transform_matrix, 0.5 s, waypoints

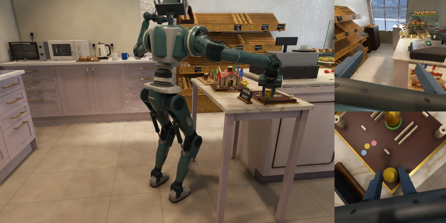R 184 -621 913, 44 18 -88, 38 -93 0, 34. L 363 352 1353, 91 -39 -12, -41 -88 -24, 110. Base. Camera -1009 -1085 1226, 64 69 -34, 73 -68 -1
right matrix: 0.814 0.378 0.440 0.184 0.334 -0.926 0.177 -0.621 0.474 0.003 -0.880 0.913; gripper: 0.034
left matrix: 0.011 -0.407 0.913 0.363 -0.269 -0.881 -0.390 0.352 0.963 -0.241 -0.119 1.353; gripper: 0.110
base: 0.000 0.000 0.000

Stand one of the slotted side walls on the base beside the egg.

right matrix: 0.816 0.378 0.436 0.181 0.334 -0.926 0.178 -0.622 0.471 0.000 -0.882 0.924; gripper: 0.044
left matrix: 0.012 -0.407 0.913 0.363 -0.269 -0.881 -0.390 0.352 0.963 -0.241 -0.120 1.353
